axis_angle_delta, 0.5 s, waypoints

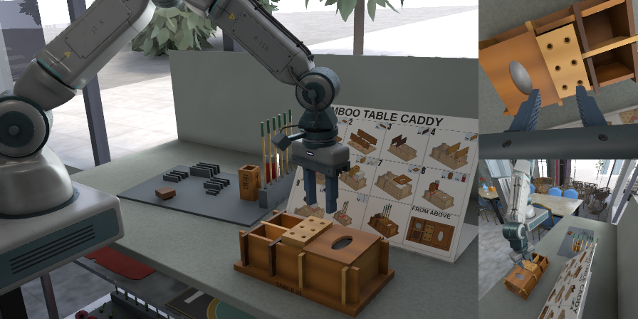R 422 -426 951, 1 0 -100, 23 97 0, 44. Base. Camera -325 -913 1345, 69 65 -32, 66 -75 -7

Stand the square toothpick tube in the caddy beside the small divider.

position: 3.9 17.8 5.5; rotation: 0.00 0.02 -1.00 28.6
base: 0.0 0.0 0.0
